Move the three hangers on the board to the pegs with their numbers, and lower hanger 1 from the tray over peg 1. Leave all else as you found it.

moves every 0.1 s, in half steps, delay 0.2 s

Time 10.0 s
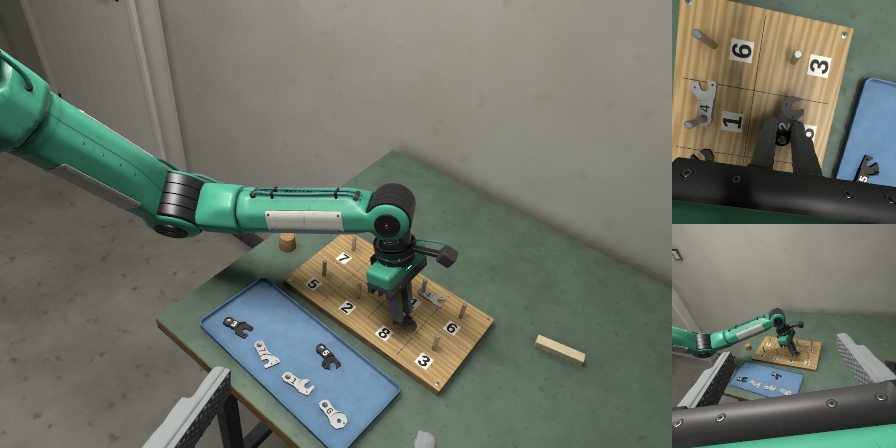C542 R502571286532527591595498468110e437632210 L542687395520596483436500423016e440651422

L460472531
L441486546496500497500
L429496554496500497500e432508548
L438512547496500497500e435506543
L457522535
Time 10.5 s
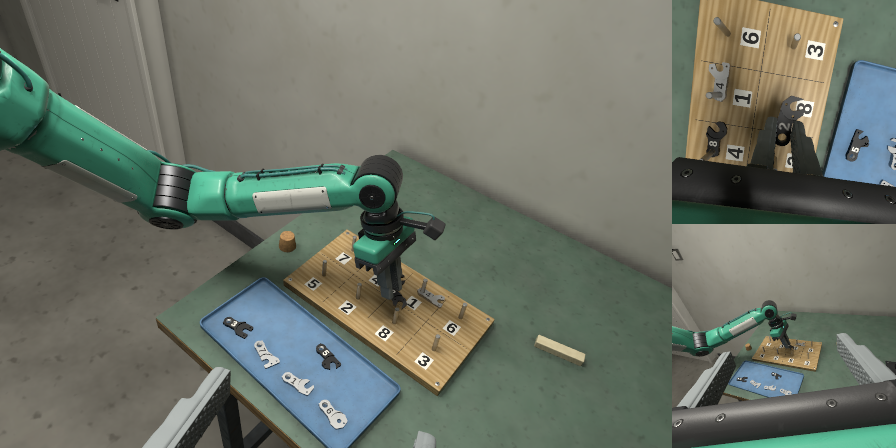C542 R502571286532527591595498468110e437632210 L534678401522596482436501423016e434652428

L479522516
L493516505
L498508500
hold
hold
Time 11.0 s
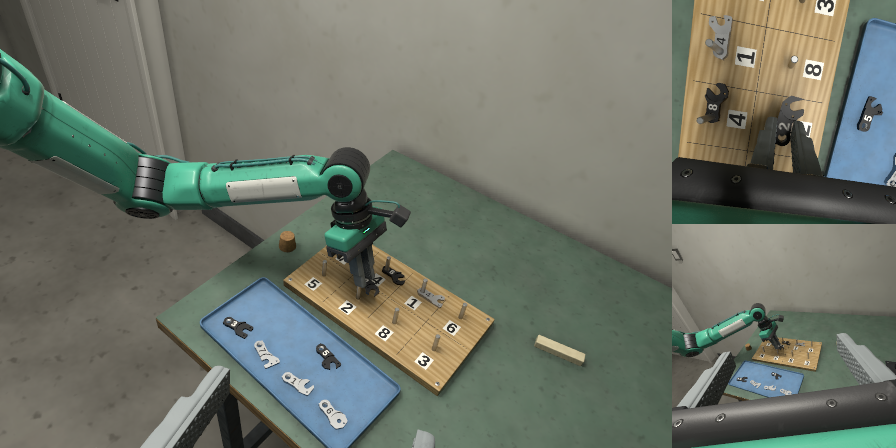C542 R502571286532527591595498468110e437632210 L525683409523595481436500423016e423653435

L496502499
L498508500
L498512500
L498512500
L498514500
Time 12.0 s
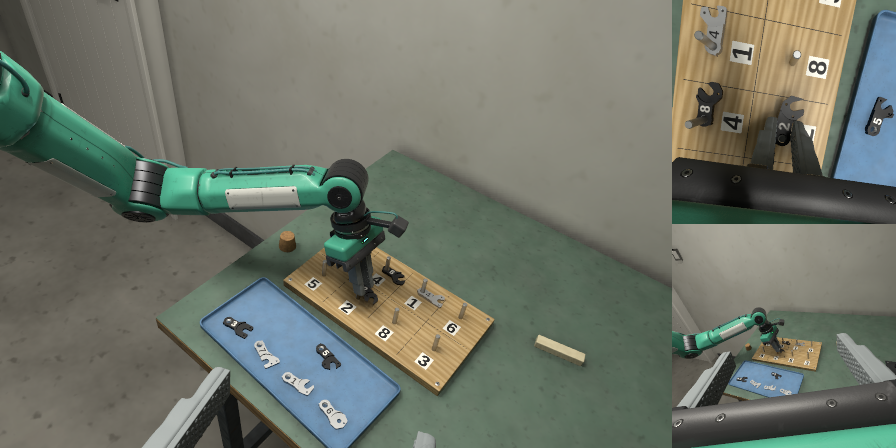C542 R502571286532527591595498468110e437632210 L525688409523595481436500423016e422654434

L498508502
L498520502
L498528502
L498530502
L498522500504500503500
L498512500505500505500
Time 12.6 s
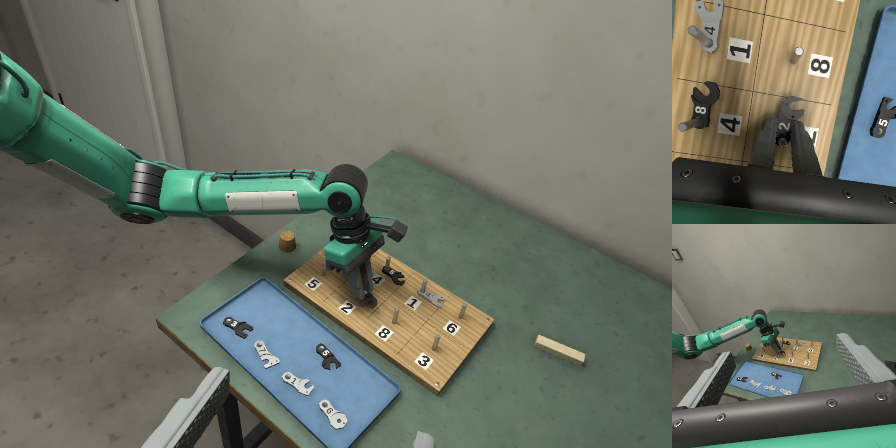C542 R502571286532527591595498468110e437632210 L525691409523595480436500423016e421655433

hold
hold
L498498502
hold
L498498502500500500523
hold
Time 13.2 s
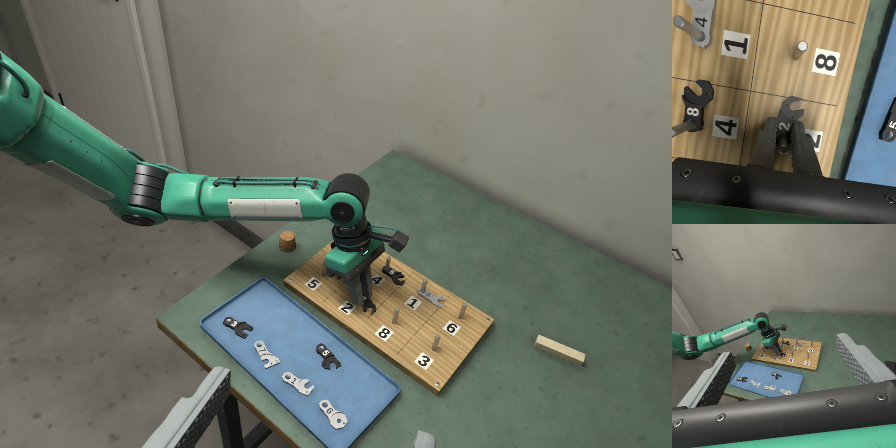C542 R502571286532527591595498468110e437632210 L525695409521596483436500424016e422655432

L498498500
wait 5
L498498498
hold
hold
hold
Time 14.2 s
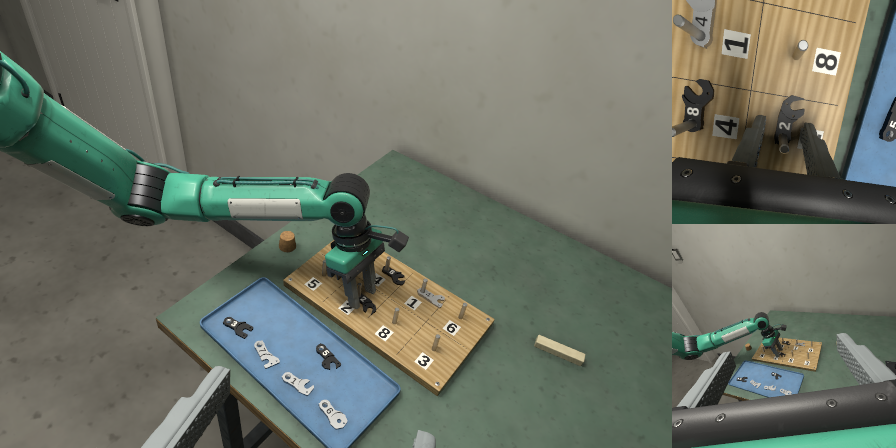C542 R502571286532527591595498468110e437632210 L525695409521596483436500424039e422655432

L498480500
L498460500
L500440502
L504432509
L523444531e535476519
L541466552e545468521
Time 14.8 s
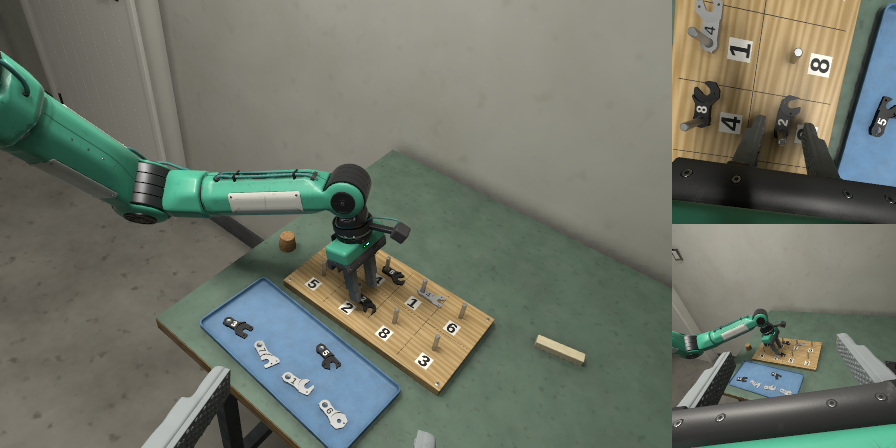C542 R502571286532527591595498468110e437632210 L525688409521596483436500423039e423654433

L554484569
L557498574
L542518557
L524530533500500498500
L508528514
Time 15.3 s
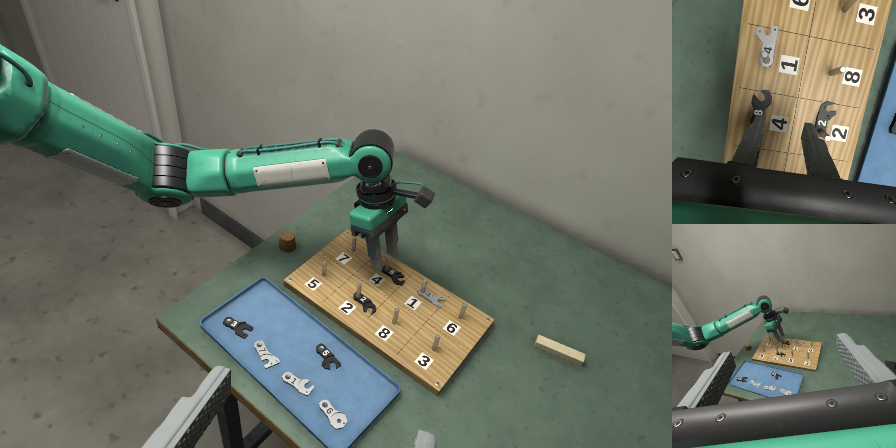C542 R502571286532527591595498468110e437632210 L536681422520596483436500423039e434647437

L501518504
L498508500
hold
hold
L498512498500500500491
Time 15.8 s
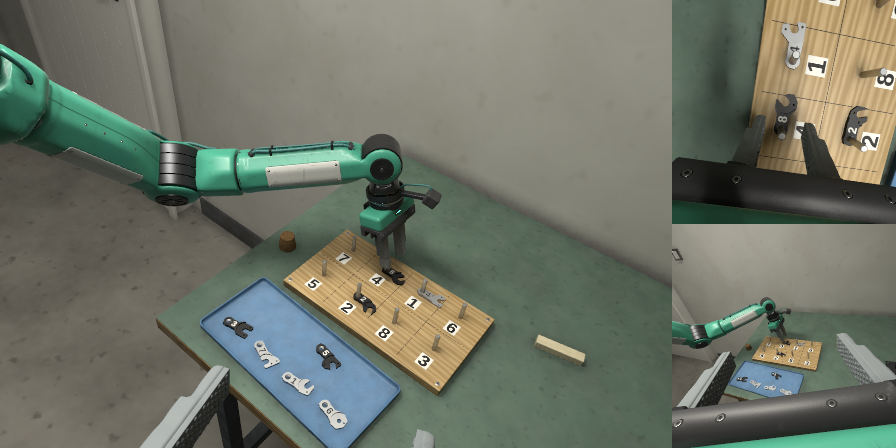C542 R502571286532527591595498468110e437632210 L540687427521596483436500424039e436646436

L498526500
L498536500500498500500
L498534500
L498526498
L498514500
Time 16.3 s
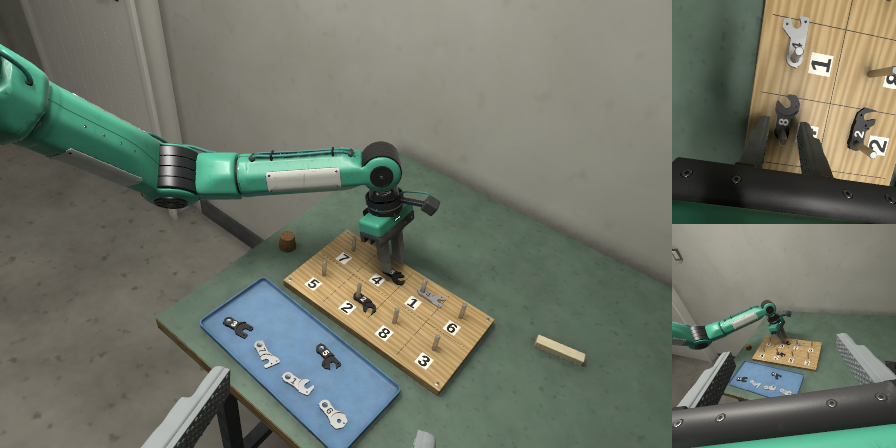C542 R502571286532527591595498468110e437632210 L540691427521596483436500423030e435647435

hold
hold
L498496500500500500470
hold
hold
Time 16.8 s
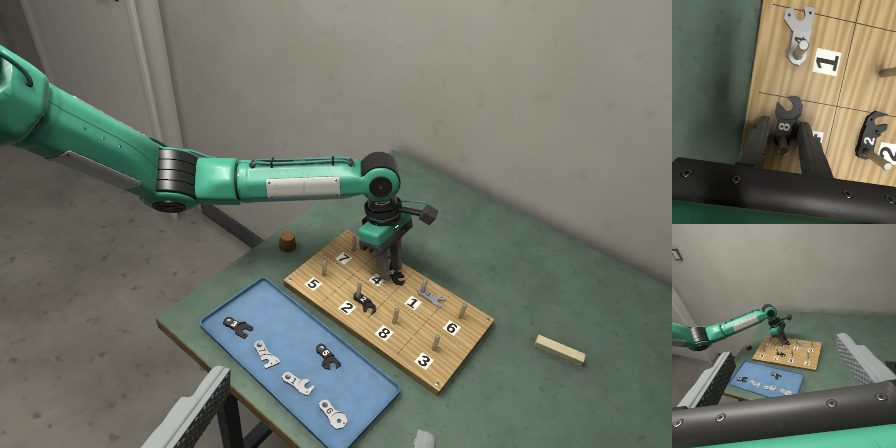C542 R502571286532527591595498468110e437632210 L540696427521596483436500423030e435648434

hold
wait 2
L498482498
L498464498
L498452498
L498450498
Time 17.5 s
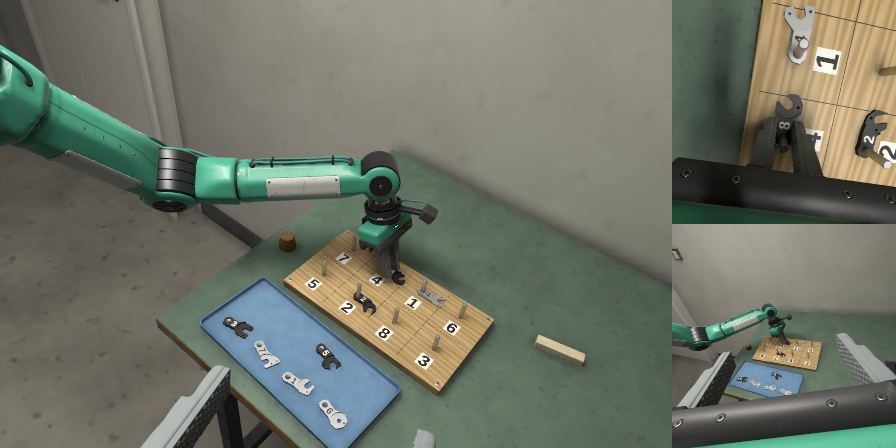C542 R502571286532527591595498468110e437632210 L540695427521596483436500423017e435648434

L498448498e510486512
L497450493
L499460475
L500472455498500498500
L501486427
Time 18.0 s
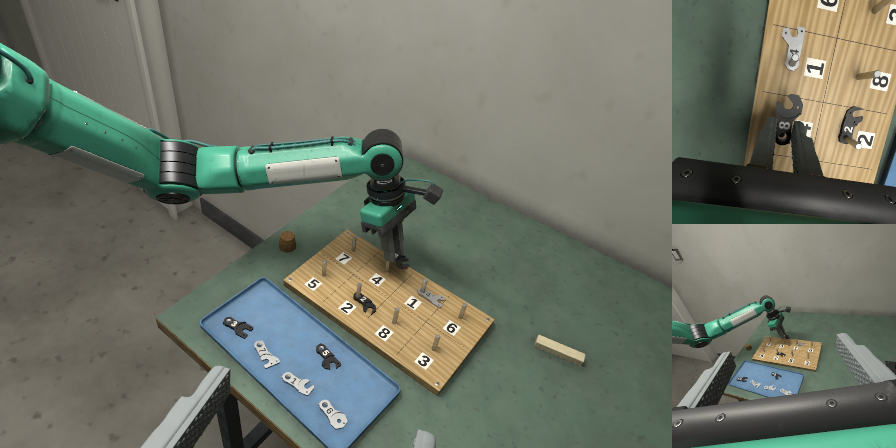C542 R502571286532527591595498468110e437632210 L540683426521596483436500423017e436645437

L503494407498500498500
L505496399498500498500
L505498399496500497500
L503510421e511512465
L500522447
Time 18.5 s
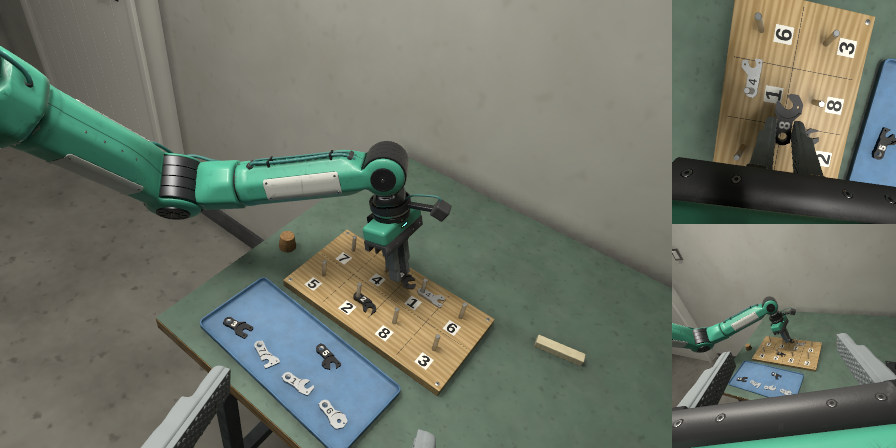C542 R502571286532527591595498468110e437632210 L541679407523596482436500423017e438649429

L498522477498500498500
L498516491
hold
hold
L498498500
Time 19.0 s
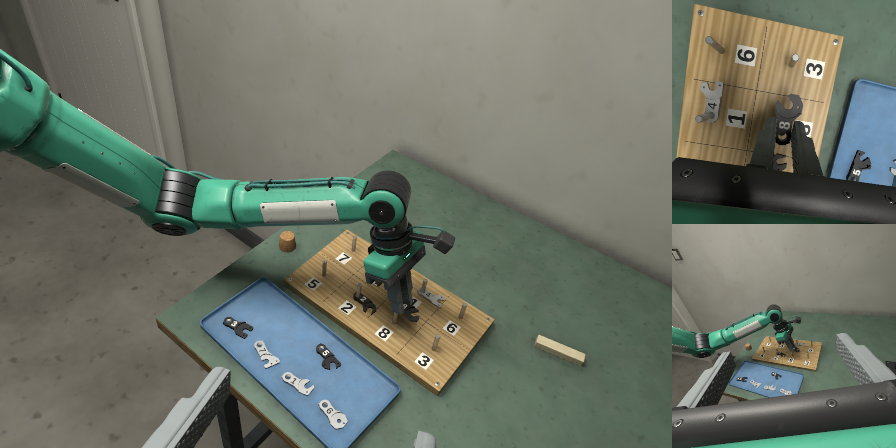C542 R502571286532527591595498468110e437632210 L541684395524595480436500423017e438652423

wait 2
L498502500
L498508500
L498512500
L498512502
L498514502
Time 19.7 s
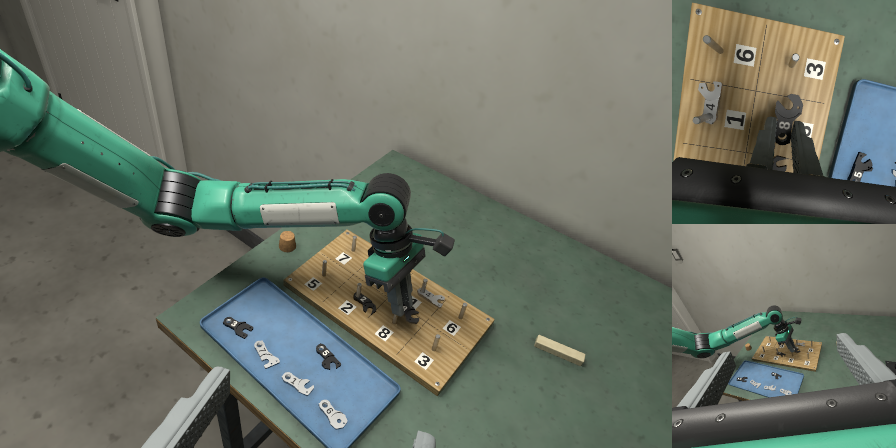C542 R502571286532527591595498468110e437632210 L541685395524595480436500423017e438652423

L500514500
L498510500
hold
hold
hold
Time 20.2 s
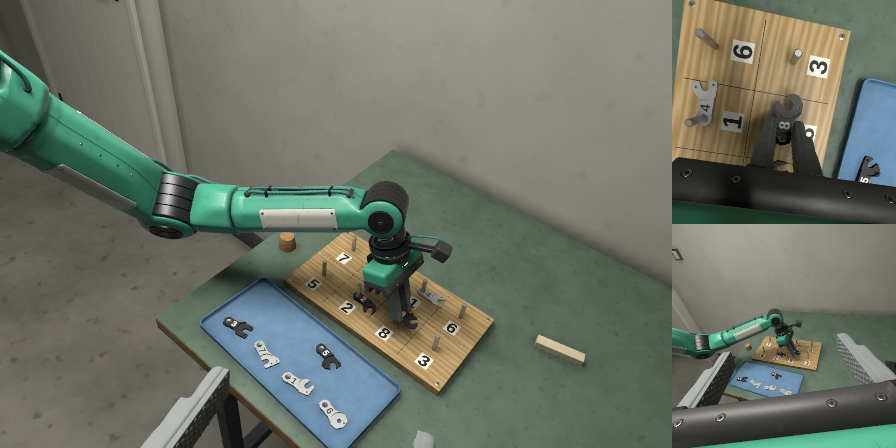C542 R502571286532527591595498468110e437632210 L541689395524595480436500423017e437653422

L498508502
L500518502
L500528502
L500530500500500500500
L500522500504500503500
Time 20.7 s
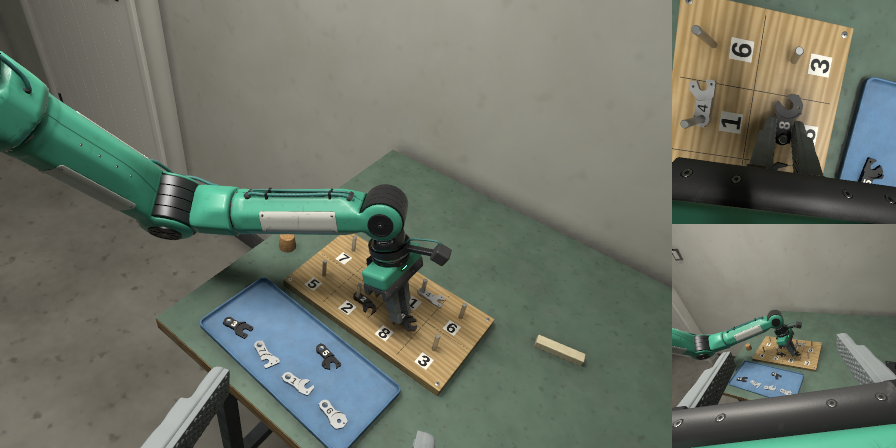C542 R502571286532527591595498468110e437632210 L541691395524595480436500423017e437653422

L500512500505500505500
hold
hold
hold
L500498502500500500522
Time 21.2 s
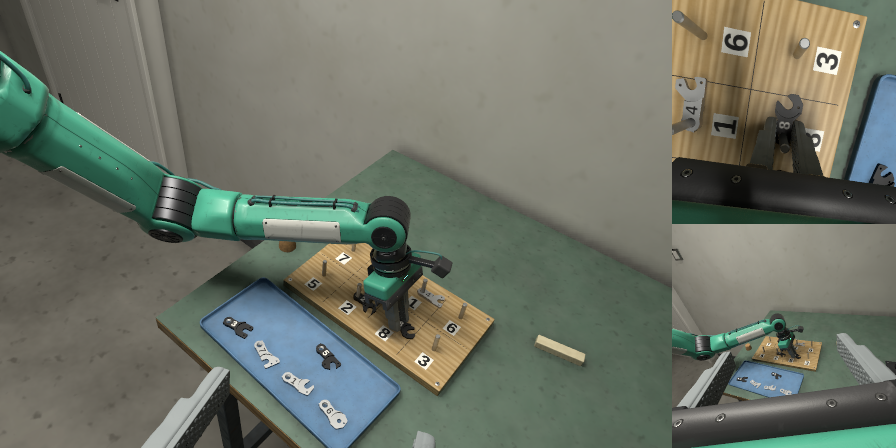C542 R502571286532527591595498468110e437632210 L541696395521596482436500423017e438653420

hold
hold
hold
hold
hold
L498480498
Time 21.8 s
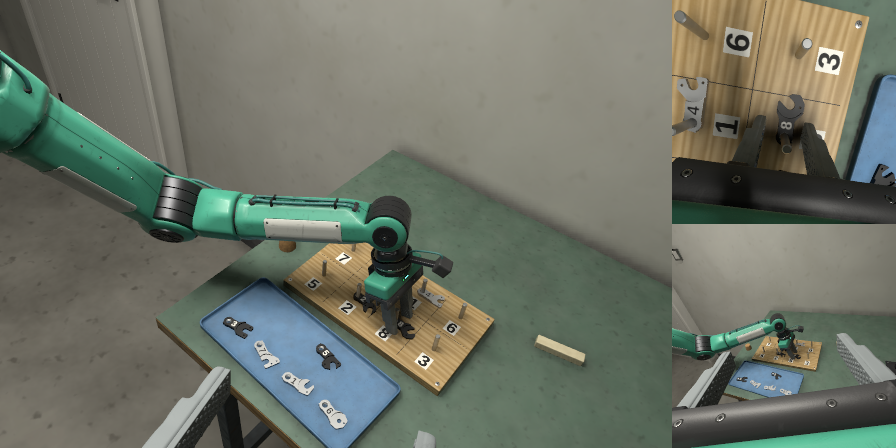C542 R502571286532527591595498468110e437632210 L542696395521596482436500423039e438653421

L498458500
L500438502
L503430507e520482514
L521442528
L541462552500502500500
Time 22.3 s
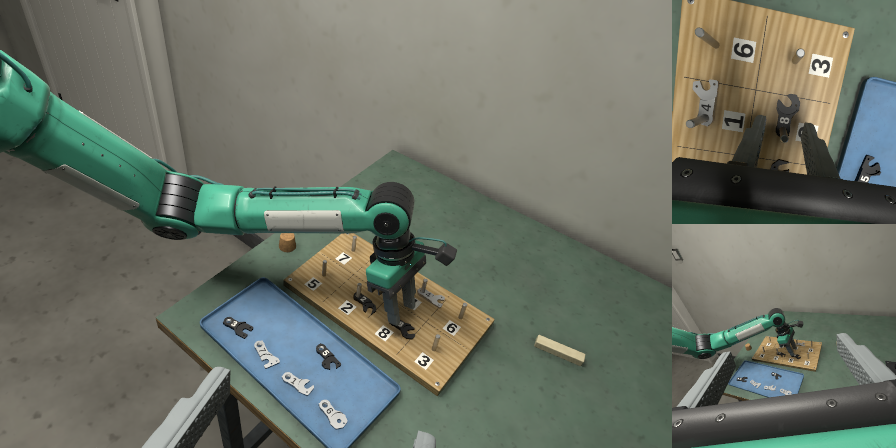C542 R502571286532527591595498468110e437632210 L542687395521596482436500423039e439652421

L554484569
L558498572
L543516555500500498500
L526530533
L508530514
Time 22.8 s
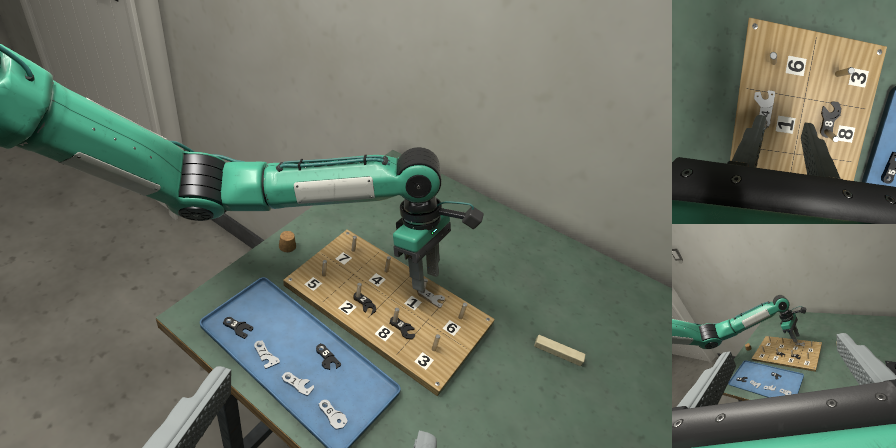C542 R502571286532527591595498468110e438632210 L554681410520596482436499423039e449643425

L502518502
hold
L498502500
hold
hold
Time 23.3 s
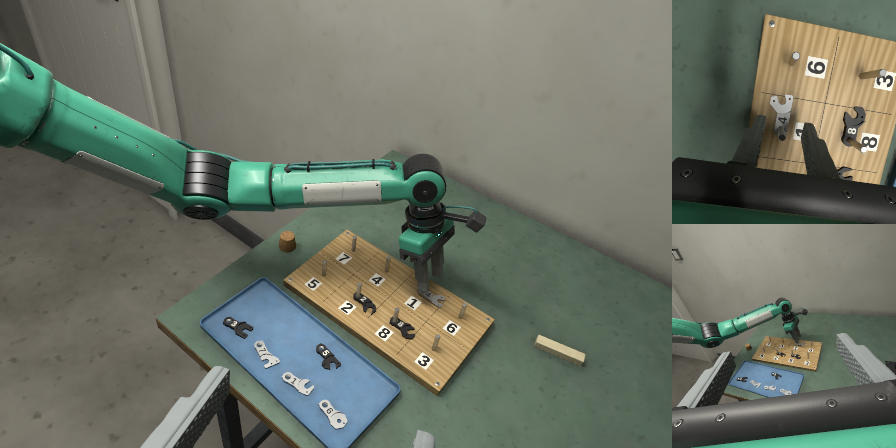C542 R502571286532527591595498468110e437632210 L557686413521596482436500424039e452642424

hold
hold
L496496499
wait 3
L498512502500500500491
L500526502
L498534500
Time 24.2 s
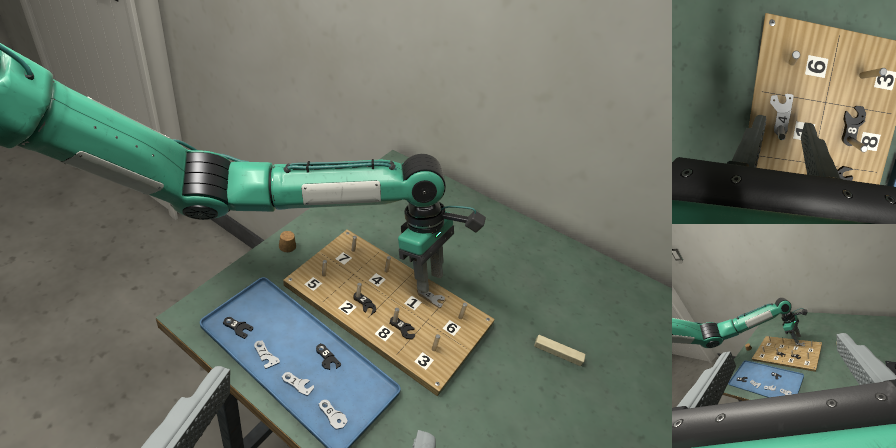C542 R502571286532527591595498468110e437632210 L556687413521596482436500424039e451642424

L500534498
L498526500
L498514500
L496504499
hold
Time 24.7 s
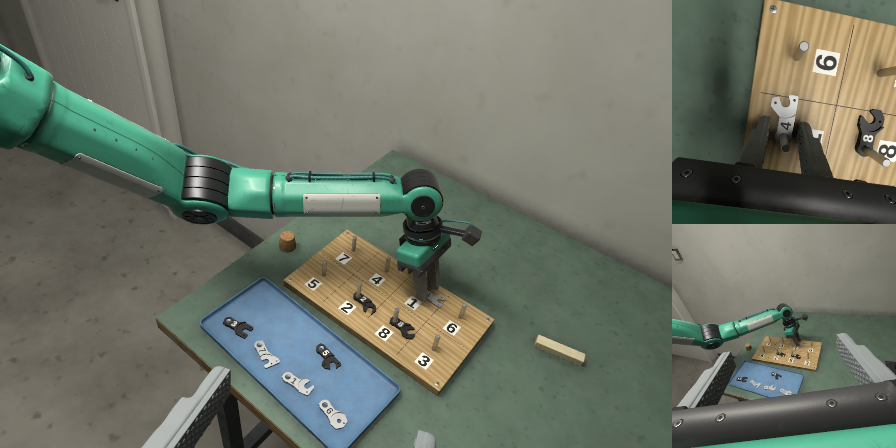C542 R502571286532527591595498468110e437632210 L557695413521596482436500424030e451643422

L498498498500500500470
hold
hold
hold
hold
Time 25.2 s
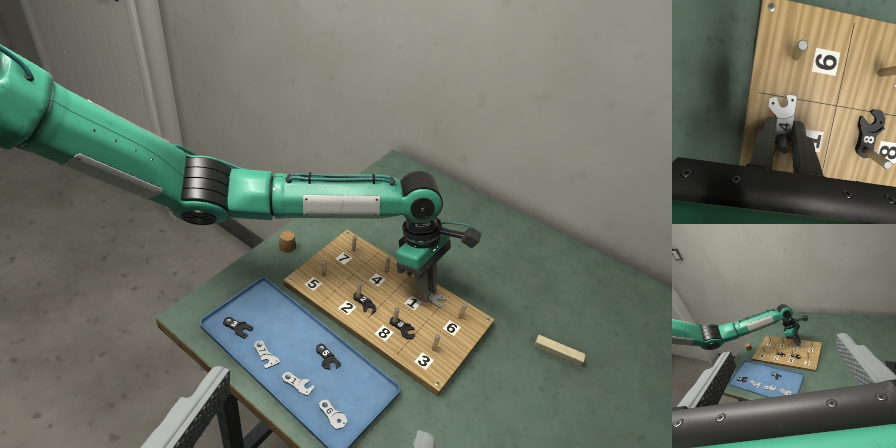C542 R502571286532527591595498468110e437632210 L557696413521596482435500424017e451643422

hold
L498480502
L498464502
L498452502e506488511
L498450502e508486514
L496448501
L493450505
